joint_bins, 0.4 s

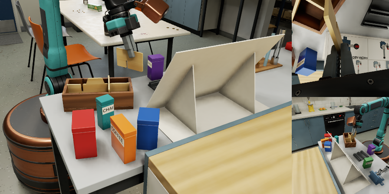R joints 32 -2 96 8 63 -19, 640 -328 1025, 38 -10 -92, 26 97 1, 4. Base. Camera 951 -1110 1334, -27 83 -49, 94 33 3

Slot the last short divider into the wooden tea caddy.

138 119 137 96 126 211 0 128 128 128
